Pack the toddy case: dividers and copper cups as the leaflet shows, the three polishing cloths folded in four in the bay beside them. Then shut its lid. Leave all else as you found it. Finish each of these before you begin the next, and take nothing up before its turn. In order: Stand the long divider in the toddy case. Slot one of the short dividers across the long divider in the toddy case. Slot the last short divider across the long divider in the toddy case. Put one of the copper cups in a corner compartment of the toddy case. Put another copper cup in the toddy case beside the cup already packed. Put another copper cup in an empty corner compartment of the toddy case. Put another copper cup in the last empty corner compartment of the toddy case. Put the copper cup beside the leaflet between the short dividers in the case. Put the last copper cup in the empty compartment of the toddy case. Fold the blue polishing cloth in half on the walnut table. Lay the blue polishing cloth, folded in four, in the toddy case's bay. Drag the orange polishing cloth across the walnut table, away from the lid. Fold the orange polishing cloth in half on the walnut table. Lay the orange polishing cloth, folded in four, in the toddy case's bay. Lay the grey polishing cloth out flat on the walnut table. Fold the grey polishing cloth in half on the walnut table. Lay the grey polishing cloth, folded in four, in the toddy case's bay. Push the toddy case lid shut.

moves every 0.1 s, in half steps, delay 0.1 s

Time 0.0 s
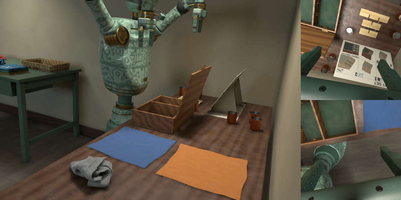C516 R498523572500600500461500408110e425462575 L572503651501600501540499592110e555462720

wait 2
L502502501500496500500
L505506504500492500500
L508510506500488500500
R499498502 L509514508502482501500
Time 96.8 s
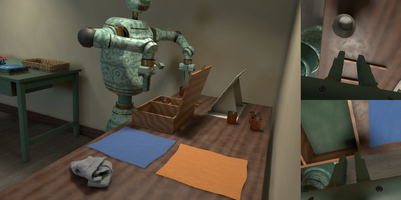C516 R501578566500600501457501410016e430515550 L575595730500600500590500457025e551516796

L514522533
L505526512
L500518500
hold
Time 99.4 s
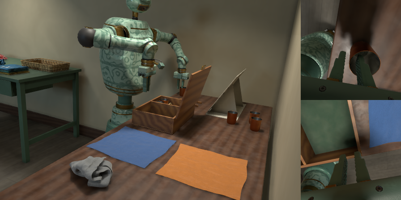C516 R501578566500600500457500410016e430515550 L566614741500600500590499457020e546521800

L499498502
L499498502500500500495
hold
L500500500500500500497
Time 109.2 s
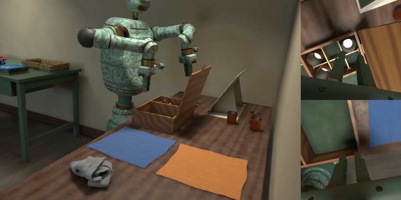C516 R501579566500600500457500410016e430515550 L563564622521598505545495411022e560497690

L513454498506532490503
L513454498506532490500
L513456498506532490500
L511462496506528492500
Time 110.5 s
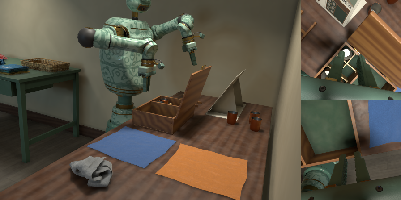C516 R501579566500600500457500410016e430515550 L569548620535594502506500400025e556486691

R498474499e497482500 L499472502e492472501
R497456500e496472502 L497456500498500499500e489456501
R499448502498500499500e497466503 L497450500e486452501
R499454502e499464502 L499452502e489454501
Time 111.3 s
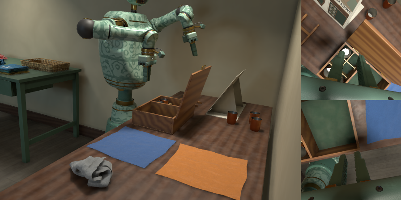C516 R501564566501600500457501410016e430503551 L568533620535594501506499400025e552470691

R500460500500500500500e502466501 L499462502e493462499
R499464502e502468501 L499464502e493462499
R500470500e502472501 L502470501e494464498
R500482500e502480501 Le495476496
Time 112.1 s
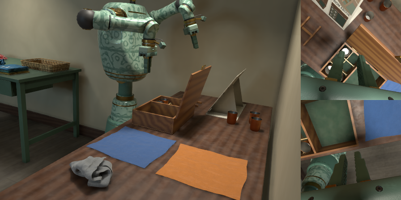C516 R501555566500600501457501410016e430495551 L569525620535594501506499400025e550461691

hold
hold
L500498503 B500500499
R500500500 B500500498
L502498504500498500500 B500501497
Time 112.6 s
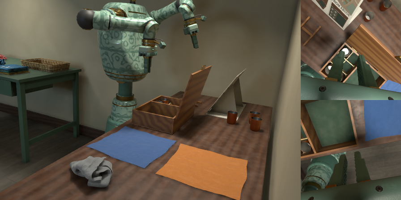C516 R501555566501600501457501410016e429495551 L569524620535594501506499400025e550460691

L502500504 B500501497
L502500507 B500501496
L502500507500498500500 B500501495
L502498507 B501501494
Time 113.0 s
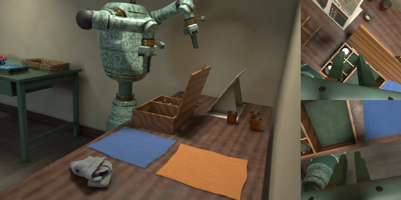C516 R500555566500600501456501410016e428495552 L569524620535594501506499400025e551460691

L504498508500498500500 B501501494
L505498510500496500500 B500501493
L507498511 B500502492
L504498511500496500500 B501502491
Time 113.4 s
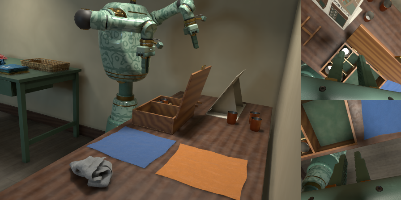C516 R498555566501600501454501411016e426495553 L569524620535594502506499400025e552460691

L505498512500496500500 B501502490
L508500512500496500500 B500502490
L508500512500496500500 B500502489
L505498515500496500500 B501503488
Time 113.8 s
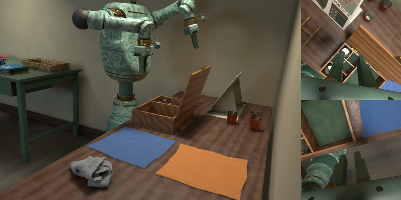C516 R495555565501600501451501413016e422495555 L569524620535594501506499400025e554459691

L505498515500494500500 B501503487
L508500515500494500500 B501503487
L510500516500494500500 B501502486
L507498516500494500500 B501503485
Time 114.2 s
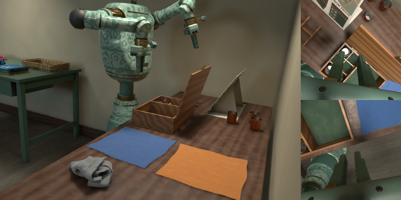C516 R491555565501600501448501415016e418495558 L569524620535594501506499400025e557459690

L509498518500494500500 B501503485
L509500521502494501500 B501503484
L510500522502494501500 B501503484
L510500519500494500500 B500504483
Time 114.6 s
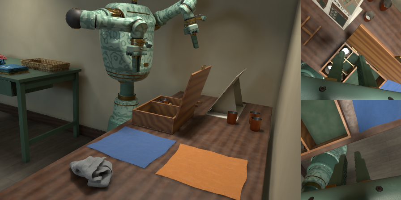C516 R486555565501600500444501417016e413495561 L569524620535594502506500400025e559458690

L512498520501492498500 B501504482
L512498523501492498500 B501504481
L512498523500492500500 B501504481
L513500522500492500500 B501504481
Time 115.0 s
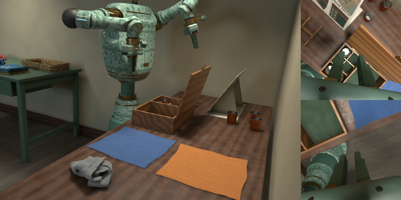C516 R481555565501600500440501420016e407495565 L569524620535594502506500400025e563457689

L512498523500492500500 B501504480
L511498525500492500500 B501504479
L511498525500492500500 B501504479
L513500524500492500500 B501504479
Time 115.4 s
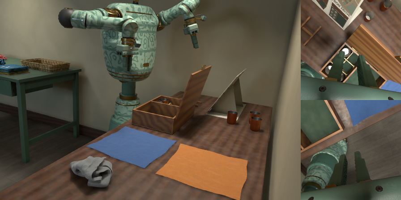C516 R475555566501600500435501424016e401495570 L568524620535594502506500400025e566456688

L515500526500492500500 B501505478
L514500527500490500500 B502505477
L514500527500490500500 B502505477
L515500526500490500500 B501505477
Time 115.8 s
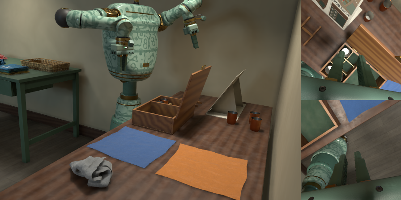C516 R468555567501600500430501428016e395495576 L569524620535594501506499400025e571456686

L514498527500492500500 B501505477
L514498530500490500500 B501505476
L515498529500490500500 B502505475
L515500529502490501500 B502505475
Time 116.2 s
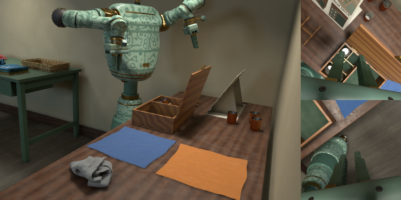C516 R461555569501600500426501433016e389495583 L568524620535594501506499400025e575455685

L515500529502490501500 B502505475
L515500529501490498500 B501505475
L517498530501490498500 B501505475
L515498531500490500500 B501505474
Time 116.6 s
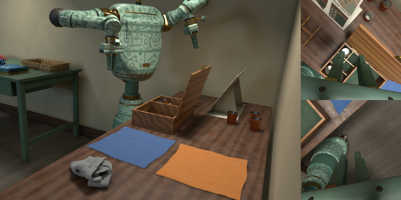C516 R454555571501600500421501439016e383495590 L568524620535594502506500400025e579454682

L517498530500490500500 B501505474
L517500530500490500500 B502505474
L517500530500490500500 B502505474
L515500531500488500500 B502506473
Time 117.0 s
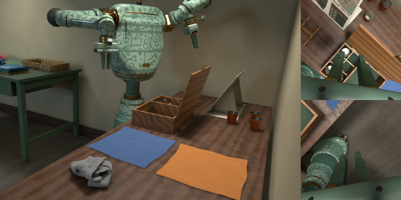C516 R447555574501600500417501445016e378495598 L568524620535594501506499400025e583453680

L515498531500488500500 B501506473
L515498531500490500500 B501506473
L517500530500490500500 B501505474
L517500530500490500500 B502505474
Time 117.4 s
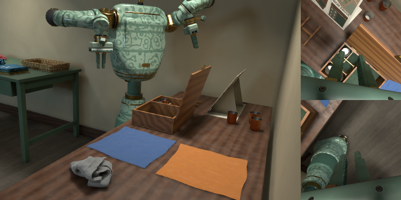C516 R440555577501600500412501452016e373495607 L568524620535594501506499400025e588453677

L517500530500490500500 B502505473
L517498533503488500500 B502506473
L517498533503488500500 B501506473
L517500533500490500500 B501505474
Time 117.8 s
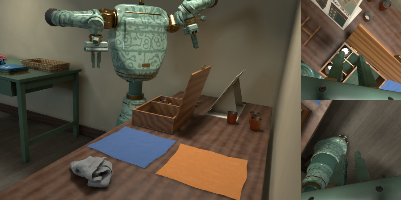C516 R433555581501600500409501459016e368495616 L568524620535594502506500400025e592452674

L517500530500490500500 B501505474
L515498529500490500500 B502505474
L515498529500490500500 B502506473
L517500530500490500500 B502505474
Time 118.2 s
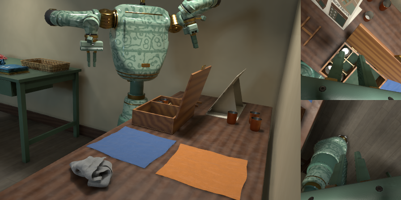C516 R426555586501600500406501466016e365495625 L568524619535594501505499400025e596452670

L518500531500490500500 B501505474
L517500530500490500500 B501505474
L514500530501488498500 B501506474
L515500529501490498500 B502505475
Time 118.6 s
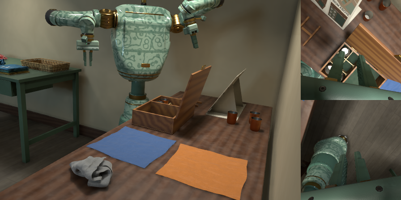C516 R420555591501600500404501473016e362495635 L568524620535594501505499400025e600453666

L516500527500490500500 B502505476
L516498527500490500500 B502505476
L515498529500490500500 B501505475
L514498530500490500500 B501505476
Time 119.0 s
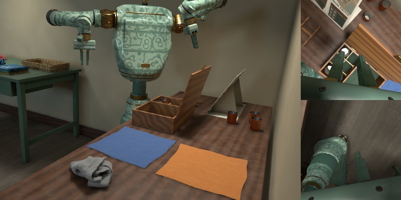C516 R415555595501600500402501480016e360495644 L568524619535594501505499400025e603453662

L515500529500490500500 B501505476
L515500526500490500500 B501505477
L515500526502492501500 B501505477
L514500527503492500500 B502504478
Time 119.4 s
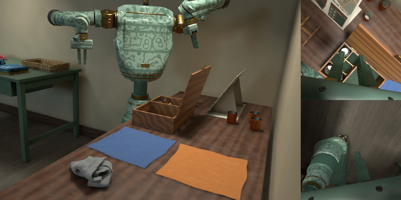C516 R411555600501600500401501486016e359495651 L568524619535594501506499400025e605453660

L515500526501492498500 B502504478
L512500523500490500500 B501504479
L512498523500492500500 B501505479
L513498524500492500500 B501504479
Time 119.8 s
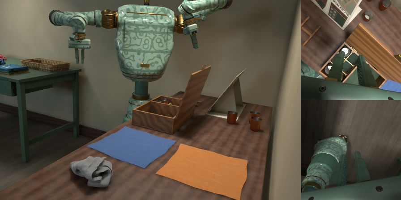C516 R406555605501600500400501493016e358495661 L568524619535594501505500400025e609454655

L515500523500492500500 B501504480
L513500522500492500500 B501504481
L510500522500492500500 B501504481
L512500520500492500500 B501504482
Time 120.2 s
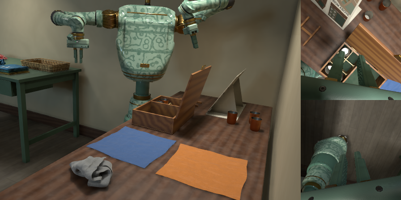C516 R403555610501600500400501498016e358495668 L568524619535594501505499400025e611455651

L512500520500494500500 B501504483
L512498520501494498500 B501503483
L510498519501494498500 B501503483
L509500518500494500500 B501503484
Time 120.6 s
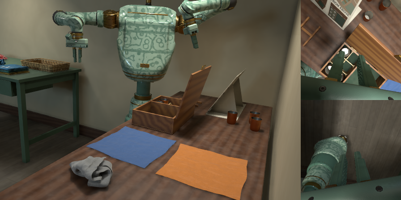C516 R400555615501600500400501503016e358495675 L568524619535594501505500400025e612456648

L509500518500494500500 B501503485
L511500518500494500500 B501503486
L510498516500494500500 B501503486
L508500515500494500500 B501503487
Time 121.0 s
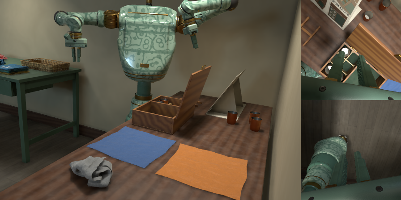C516 R398555618501600500400501508016e358495680 L568524619535594501505499400025e614457645

L507500514500494500500 B500503488
L508500512e508498509 B500502489
L508500512500496500500e506496508 B500502489
L507498514500496500500 B501502490
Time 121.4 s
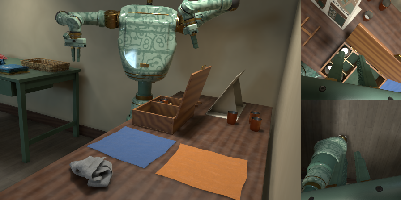C516 R396555622501600500401501511016e359494684 L568524619535594501505499400025e615457643

L505500512500496500500 B501502490
R500500500502500501500 L506500508500496500500 B501502491
R500498500 L505500507 B500502492
L505498510500498500500 B500501493
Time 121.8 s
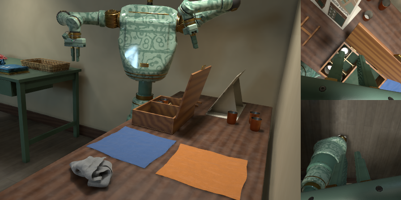C516 R395555623500600500401500513016e359494687 L568524619535594501505499400025e616458641

L505498510500498500500 B500501494
L504500508 B501501495
L503500505501498498500 B500501495
B500501496
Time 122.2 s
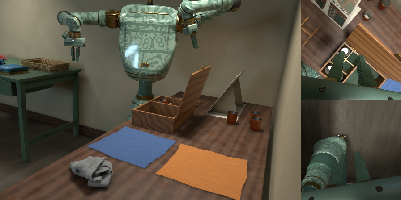C516 R395555625500600500401500515016e360494689 L568524619535594501504499400025e616458639

L502500504500498500500 B500501497
B500501498
hold
L502498501
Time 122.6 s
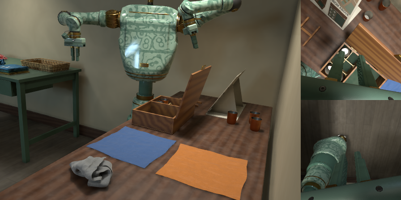C516 R394555626500600500401500516016e360494690 L568524619535594501505499400025e616458639

hold
hold
hold
L512500492
L524502481e517518511
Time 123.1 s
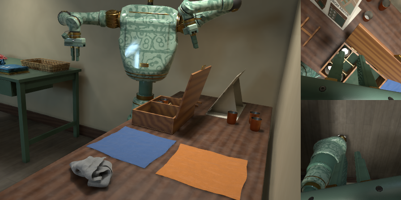C516 R394555626500600500401500516016e360494690 L568524619535594501504499400025e617459640

L540502468e525532516
L552504460e530540520
L561504452500498500500e529540522
L568506448e526538522
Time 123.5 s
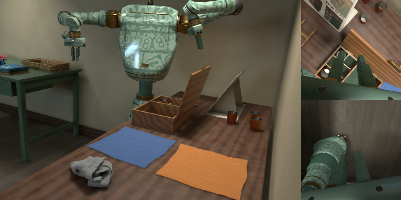C516 R394555626500600500401500516016e360494690 L577525612535594501505500400025e623466644

L571506445
L571506445
L570512449e514530512
L569520456
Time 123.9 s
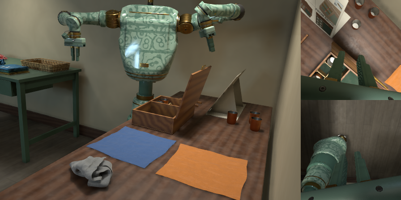C516 R394555626500600500401500516016e360494690 L591526600535594502506500400025e627472647

L571534466498498499500
L569542475
L568550482e516540521
L568556485e516546521
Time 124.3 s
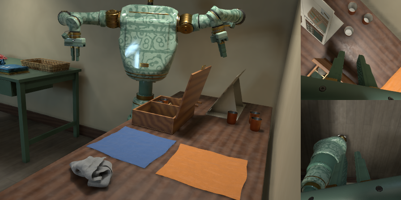C516 R394555626500600500401500516016e360494690 L605534594535594502507500400025e630479651

L569558487
L569558487
L569558487
L569558487
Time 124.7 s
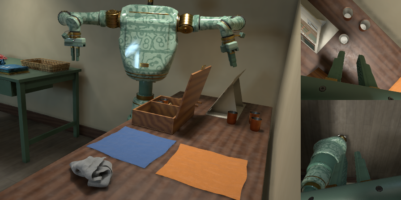C516 R394555626500600500401500516016e360494690 L619546591535594503506500400025e632486655

L569558487
L567556486
L566556488
L564558486
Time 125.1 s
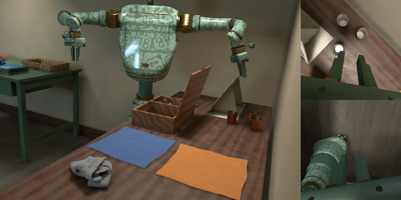C516 R394555626500600500401500516016e360494690 L633558589535594503506500400025e632489655

L561560487
L559564487
L547570488
L536576489
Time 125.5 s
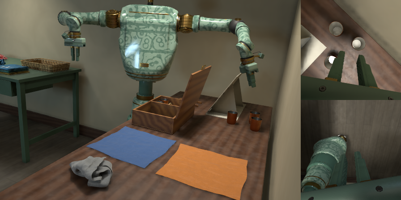C516 R394555626500600500401500516016e360494690 L646571586535594503506501400025e630491650

L523582491
L518584491
L512578492
L508566494
